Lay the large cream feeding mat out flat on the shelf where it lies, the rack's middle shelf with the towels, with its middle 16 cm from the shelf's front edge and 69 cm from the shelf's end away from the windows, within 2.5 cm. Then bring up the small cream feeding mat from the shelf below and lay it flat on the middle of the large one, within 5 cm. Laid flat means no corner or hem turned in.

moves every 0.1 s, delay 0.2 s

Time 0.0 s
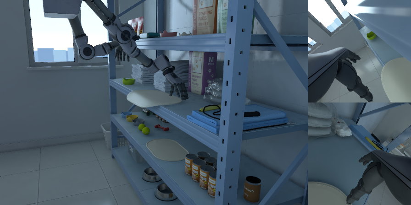C513 R535574610505600505569500427096t515488623i526605624m505606625r484606622l460602603e457487583 L448527702504600500546498411096t515512623i526395624m505394625r484394622l460398603e397513639

hold
R504498495499500498500 L501501500499503499500
R510496486498501495500 L503503501499507498500
R515495477496502492500 L505506502498512496500
R518493472495502491500 L508507501497515495500
R520491469495502489500 L509507501497517494500
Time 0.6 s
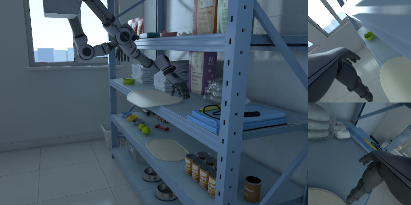C513 R538573606510599503568496427096t515488623i526605624m505606625r484606622l460602603e457489581 L449528703506600499540496408096t515512623i526395624m505394625r484394622l460398603e396513639

R521490465494502488500 L510507500497518494500
R519490463494502487500 L511507498498518494500
R518489463494502487500 L512506497498518494500
R514489462494502487500 L512506496498518493500
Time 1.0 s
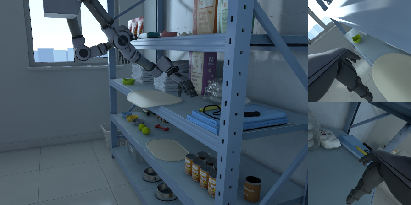C513 R547569592525597495564479426096t515488623i526605624m505606625r484606622l460602603e456494575 L453531703512599492515490402096t515512623i526395624m505394625r484394622l460398603e390514640

R512489462493501487500 L512506495498518493500
R507489460492500486500 L513506494499518493500
R502490460492498486500 L513505492499517492500
R495492461493497487500 L513505491499517492500
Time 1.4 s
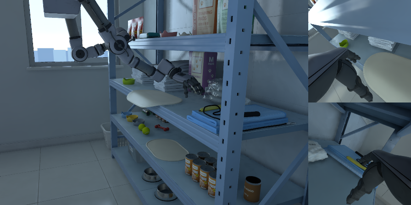C513 R553564576542589486557461427096t515488623i526605624m505606625r484606622l460602603e453501567 L459533700518597485488487402096t515512623i526395624m505394625r484394622l460398603e385515641

R488495461493497488500 L514505490498517492500
R481498462494496489500 L515505489498517491500
R475501465494494491500 L514505488499516490500
R469504470496493494500 L514505486499516490500
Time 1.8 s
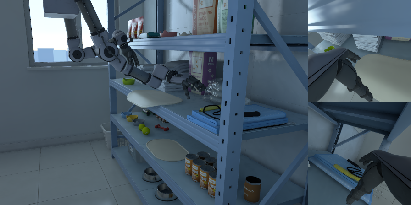C513 R551560560558578479551444434096t515488623i526605624m505606625r484606622l460602603e443509555 L465535696524594478463488408096t515512623i526395624m505394625r484394622l460398603e380516642

R465507474497493496500 L515504485499516489500
R461510479498494498500 L515504485498515488500
R460512483500494500500 L514504485498515487500
R459514486501495502500 L514505484498514487500
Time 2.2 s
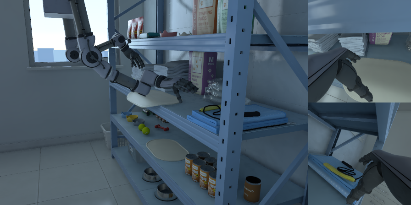C513 R539562548566573481552437443096t515488623i526605624m505606625r484606622l460602603e427515541 L472537690532590470441494419096t515512623i526395624m505394625r484394622l460398603e375516644

R459514488502495503500 L514504484498512486500
R459513490503495504500 L514504485497511485500
R459513491503496505500 L512505486496510484500
R461512492503496506500 L512506488496507482500
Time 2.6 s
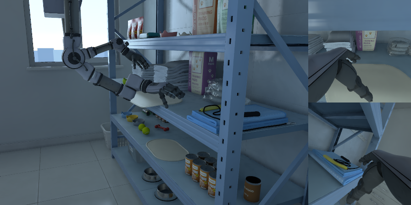C513 R521567543565575487559440446096t515488623i526605624m505606625r484606622l460602603e410516532 L478538683542582461427505432096t515512623i526395624m505394625r484394622l460398603e371516645

R463511493504497506500 L511507490495504482500
R467510493504497505500 L509507493495501484500
R473508496503498504500 L506506498496499487500
R482505497502499503500 L504505500497499492500
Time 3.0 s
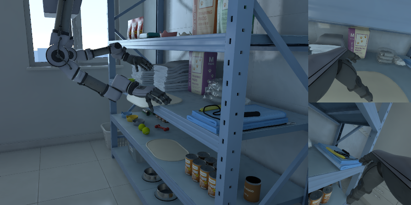C513 R505572540559581494566448446096t515488623i526605624m505606625r484606622l460602603e395514525 L483540678555568451423519439096t515512623i526395624m505394625r484394622l460398603e367516647

R492502499 L501503501499499497500
hold
hold
hold
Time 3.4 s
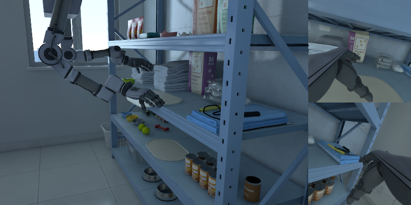C513 R499574539556583497569451446096t515488623i526605624m505606625r484606622l460602603e389512523 L485542678563560451426525437096t515512623i526395624m505394625r484394622l460398603e365516647

B500495500
B500482500
B500467500
B500461500
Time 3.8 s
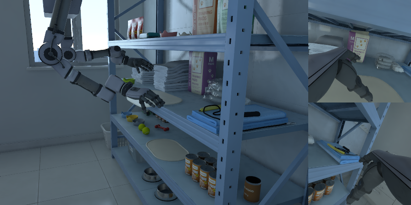C513 R499574538556583497569451446096t515488623i526605624m505606625r484606622l460602603e389512523 L485542678563561451426525437096t515512623i526395624m505394625r484394622l460398603e366516647

L501500498 B500466500
B500483500
hold
hold
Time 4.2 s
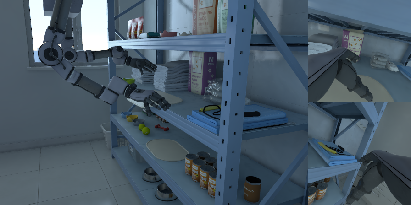C513 R505574524556582497568451446096t515488623i526605624m505606625r484606622l460602603e394512510 L491542663563560450426525437096t515512623i526395624m505394625r484394622l460398603e371516634

R500500501
hold
hold
hold
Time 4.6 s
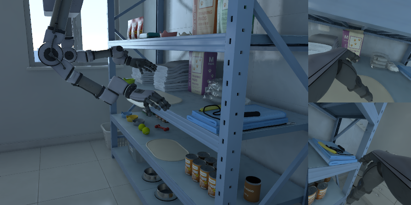C513 R505574525556583497569451446096t515488623i526605624m505606625r484606622l460602603e395512509 L491542664563560451426525437096t515512623i526395624m505394625r484394622l460398603e371516633

R500501500 L500502500
R500507500e500507500 L500507500e500507500
R500515500e500515500 L500514500e500515500
R500522500e500521500 L500522500e500521500
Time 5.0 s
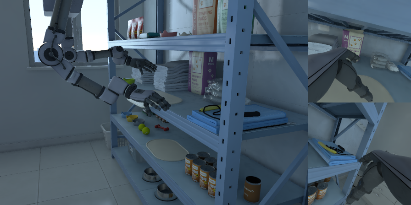C513 R505574525556583497569451446096t515488623i526605624m505606625r484606622l460602603e395512509 L491542664563560451426525437096t515512623i526395624m505394625r484394622l460398603e371516633

R500526500e502523500 L500527500e500522500
R500526500e502523500 L500526500e500522500
R500525500e501523500 L500525500e500522500
R500521500e500521500 L500521500e500522500
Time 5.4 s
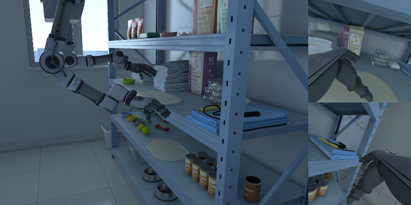C513 R505584525556583497569451446096t515488623i526605624m505606625r484606622l460602603e395519509 L491552664563560451426525437096t515512623i526395624m505394625r484394622l460398603e371523633

R500521500e499522500 L500521500e500522500
R500521500e499522500 L500521500e500522500
R499522500e500522500 L500522500e500522500
R500519500e498521500 L500519500e500522500
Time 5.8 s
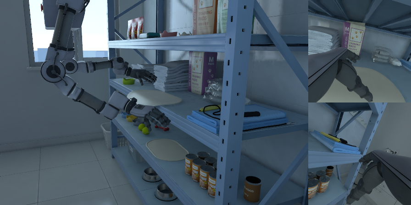C513 R505593525556583497569451446096t515488623i526605624m505606625r484606622l460602603e395528509 L491561664563560451426525437096t515512623i526395624m505394625r484394622l460398603e371532633

R500512500e497518500 L500512500e499519500
hold
hold
hold
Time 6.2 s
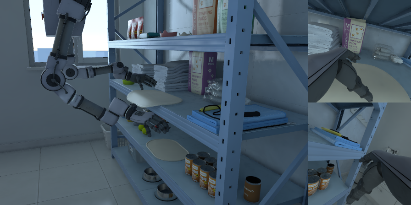C513 R505600525556583497569451446096t515488623i526605624m505606625r484606622l460602603e395537509 L491568664563560451426525437096t515512623i526395624m505394625r484394622l460398603e371541633

hold
L500500500
L504501502
L514503505
L526506509
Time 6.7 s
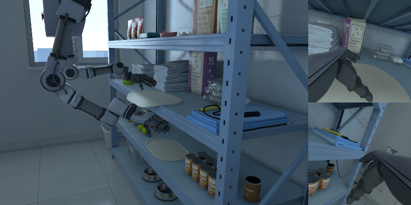C513 R505600525556583497569451446096t515488623i526605624m505606625r484606622l460602603e395538509 L491567664563560451426525437096t515512623i526395624m505394625r484394622l460398603e371541633

L536510513
L536515514
L529521511500500500500
L518525507
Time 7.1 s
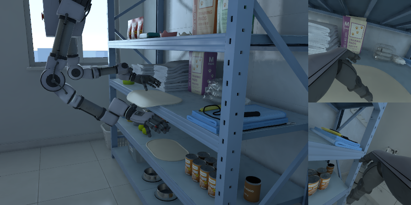C513 R505600525556582497568451446096t515488623i526605624m505606625r484606622l460602603e395538509 L498569667563560450426525437096t515512623i526395624m505394625r484394622l460398603e381541636

L509524504
L505519503
L502511502
hold
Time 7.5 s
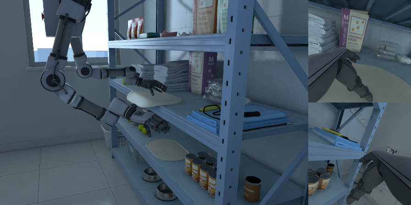C513 R505600525556582497568451446096t515488623i526605624m505606625r484606622l460602603e395538509 L509579671563560450426525437096t515512623i526395624m505394625r484394622l460398603e392539640

hold
hold
L500501499
L500502499
L500502500
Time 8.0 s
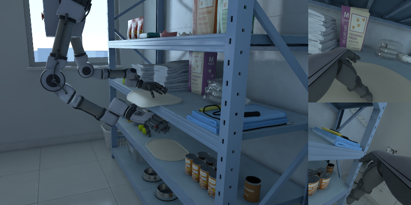C513 R505600525556583497569451446096t515488623i526605624m505606625r484606622l460602603e395538509 L509582671563560450426525437096t515512623i526395624m505394625r484394622l460398603e393539641

L500502500
hold
L500502500
L502502498
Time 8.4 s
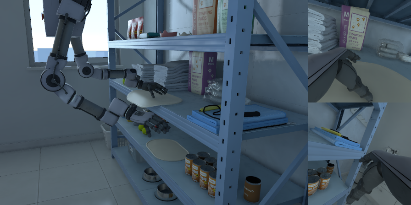C513 R505600525556583497569451446096t515488623i526605624m505606625r484606622l460602603e395538509 L510582671563560450426525437096t515512623i526395624m505394625r484394622l460398603e393539641

L508502492500501500500
L514501484
L519502478
L522502475
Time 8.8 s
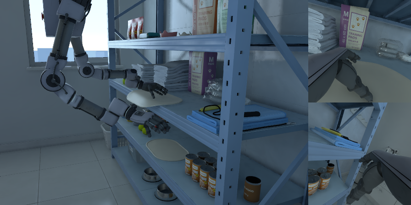C513 R505600525556583497569451446096t515488623i526605624m505606625r484606622l460602603e395538509 L510583671563560450426525437096t515512623i526395624m505394625r484394622l460398603e395539640

L524502475
L525503477
L527503480500501500500
L529502484t499500500l500501501
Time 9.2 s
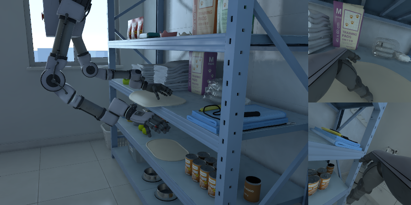C513 R505600525556582497568451446096t515488623i526605624m505606625r484606622l460602603e395538509 L519583661562560450426525438096t516512623i526395624m505394625r484394622l460397603e402538634

L531502489
L532502493t498500500
L533503496499501500500l500501501
L530502498
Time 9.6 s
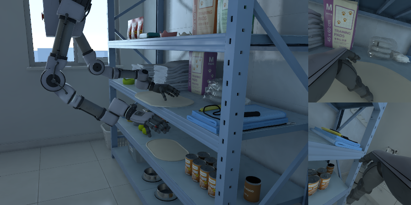C513 R505600525556582497568451446096t515488623i526605624m505606625r484606622l460602603e395538509 L531583655562560450425525438096t516513623i526395624m505394625r484394622l460397603e413534632

L524502499
L517502499t498499500
L508502499
Lt498498500
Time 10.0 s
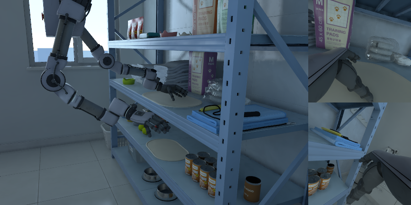C513 R505600525556582497568451446096t515488623i526605624m505606625r484606622l460602603e395538509 L543583654562560449425525439096t516513623i526395624m505394625r484394622l460398603e428525637

hold
hold
Lt498499501
L500503499
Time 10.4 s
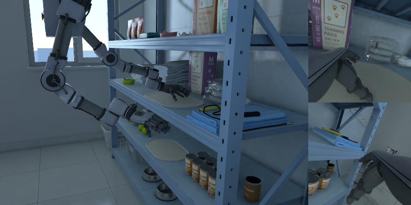C513 R505600525556583497569451446096t515488623i526605624m505606625r484606622l460602603e395538509 L546583654562560449425525439096t515512623i526395624m505394625r484394622l460398603e431522638

L503503496
L505502494
L505502492
L503502493
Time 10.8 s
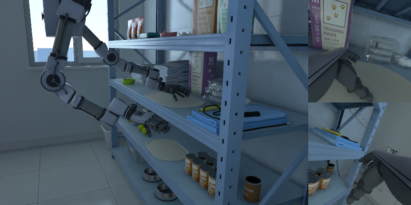C513 R505600525556583497569451446096t515488623i526605624m505606625r484606622l460602603e395538509 L547583654562560449425525439096t515512623i526395624m505394625r484394622l460398603e432521639

hold
Ll500499500
hold
Lt499499499
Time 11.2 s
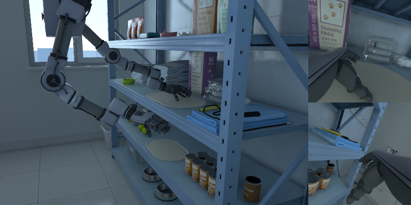C513 R505600525556583497569451446096t515488623i526605624m505606625r484606622l460602603e395538509 L548583652561560449425525439096t515512623i526395624m505394625r484394622l460398603e435518639

L499497499500500500500t499499499
L498488499t499498500
L491483499t500498501
L475486498499500500500t501500501
L460493498t501501501
